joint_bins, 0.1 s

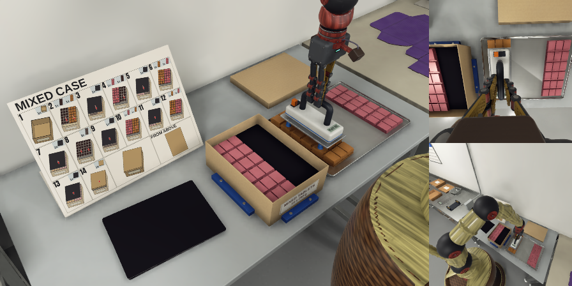R joints 21 12 40 98 0 30 -22, 494 -179 155, 0 0 -100, 2 -100 0, 17. Torso joints 367. Base. Camera -6 545 778, 58 -43 -69, -60 -80 -1

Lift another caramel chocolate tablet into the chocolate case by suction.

128 125 126 129 128 132 128 18 128 128 128 128
